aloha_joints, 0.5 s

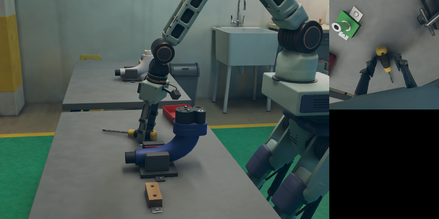R joints -17 42 -15 109 7 21 32, 544 16 25, 17 -11 -98, 50 86 -1, 56. Torso joints 345. Base. Camera 662 1175 476, -15 -94 -30, -99 15 2
[-0.303, 0.742, -0.253, 1.898, 0.114, 0.361, 0.550, 0.41, 0.345, 0.000, 0.000, 0.000]

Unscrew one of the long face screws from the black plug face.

[-0.451, 0.596, -0.393, 1.865, 0.124, 0.602, 0.775, 0.12, 0.345, 0.000, 0.000, 0.000]
